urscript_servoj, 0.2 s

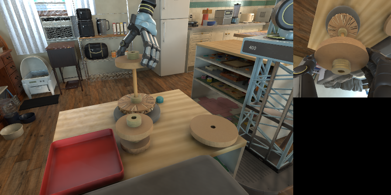R joints 50 34 40 110 -7 24 -130, 748 -143 262, 39 20 -90, -46 89 0, 142, tips 0 -86 176, 30 73 178, 0 79 178, -30 74 178. Torso joints 547. Base. Camera 962 481 431, -34 -82 -46, -91 40 -3
servoj([0.8668, 0.5952, 0.6939, 1.9202, -0.1190, 0.4169, -2.2766])
rq_move(17)
set_thumb([0.000, -0.086, 0.176])
set_index([0.030, 0.073, 0.178])
set_middle([0.000, 0.079, 0.178])
set_ring([-0.030, 0.074, 0.178])
set_torso([0.547])
set_base([0.000, 0.000, 0.0000])

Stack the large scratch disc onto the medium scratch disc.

servoj([0.8925, 0.5432, 0.7334, 1.8966, -0.0890, 0.4914, -2.2774])
rq_move(42)
set_thumb([0.000, -0.074, 0.180])
set_index([0.030, 0.067, 0.179])
set_middle([0.000, 0.068, 0.180])
set_ring([-0.030, 0.067, 0.179])
set_base([0.000, 0.000, 0.0003])
